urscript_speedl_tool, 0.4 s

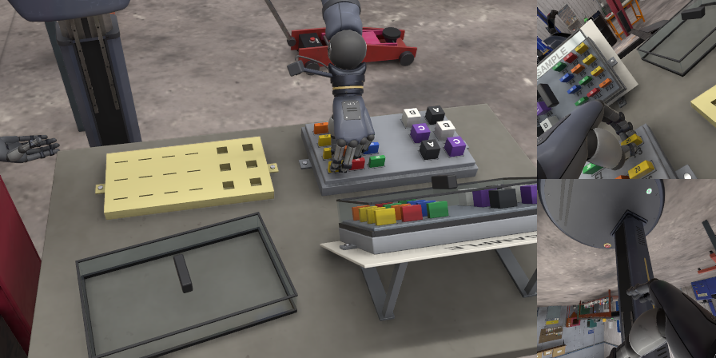R -601 983 1119, 95 -20 24, 2 80 61, 96, tips 15 -12 123, 21 106 124, 4 106 125, -13 107 122, -28 104 102. L 140 745 798, -6 100 -4, -15 3 99, 4, tips 16 -36 124, 24 -55 125, 8 -55 124, -10 -43 56, -22 -42 51. Base. Camera 1666, 0 70 71, 100 0 0

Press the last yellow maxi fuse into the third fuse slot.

speedl(in_tool([0.000, 0.000, 0.000, 0.00, 0.00, 0.00]), a=5) # right
rq_move(0) # right
set_thumb([0.000, 0.000, 0.000]) # right
set_index([0.000, 0.000, 0.000]) # right
set_middle([0.000, 0.000, 0.000]) # right
set_ring([0.000, 0.000, 0.000]) # right
set_little([0.000, 0.000, 0.000]) # right
speedl(in_tool([0.029, -0.019, -0.067, 0.00, -0.02, 0.04]), a=5) # left
rq_move(220) # left
set_thumb([-0.003, 0.051, 0.011]) # left
set_index([0.005, -0.031, 0.006]) # left
set_middle([0.007, -0.028, 0.007]) # left
set_ring([0.000, 0.000, 0.000]) # left
set_little([0.000, 0.000, 0.000]) # left
set_base([0.000, 0.000, 0.000])
